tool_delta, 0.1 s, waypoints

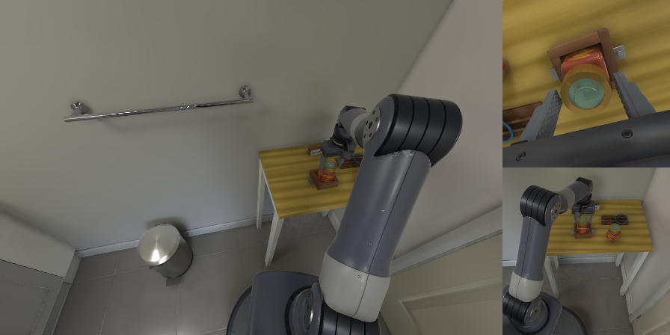R 322 571 511, 1 100 0, -99 1 -16, 64. Base. Camera 675, 0 75 66, 100 0 0

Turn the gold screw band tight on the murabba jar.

R500500499500500402500 B500500500
